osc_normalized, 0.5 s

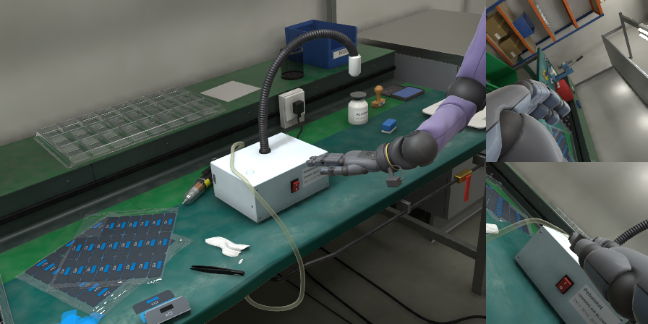R 469 -389 97, 15 -39 -91, 33 -84 42, 26, tips 51 88 63, 26 130 84, 7 130 84. L 474 114 375, 3 -98 17, -98 0 20, 83, tips 17 11 104, 26 -92 107, 7 -92 107. Camera 1226 331 709, -50 -74 -45, -79 60 -10

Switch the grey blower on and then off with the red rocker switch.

[0.026, -0.177, -0.446, 0.000, 0.000, 0.000, 0.37, 0.000, 0.000, 0.000, 0.000, 0.000, 0.000, 0.000, 0.000, 0.000, -0.002, 0.001, 0.001, 0.000, 0.000, 0.000, -1.00, 0.000, 0.000, 0.000, 0.000, 0.000, 0.000, 0.000, 0.000, 0.000]
